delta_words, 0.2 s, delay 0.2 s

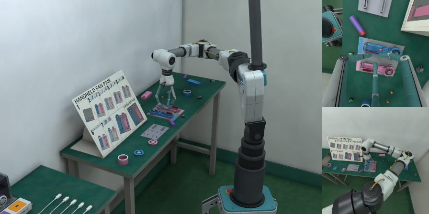R 32 1040 2118, -1 100 0, -70 0 72, 28, tips 0 -20 199, 17 10 199, -18 10 199. Base. Camera 1097, 0 44 90, 100 0 0

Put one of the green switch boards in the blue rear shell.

R right 89 down 10 near 20 ccw 3 open 1t500499500i500500500m500500500 B500500500
